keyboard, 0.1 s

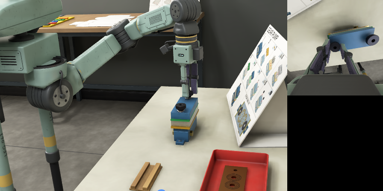R 109 423 1213, 0 100 0, -48 0 -88, 28. Base. Camera 1406, -2 34 94, 100 7 0

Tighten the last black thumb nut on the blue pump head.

> z15
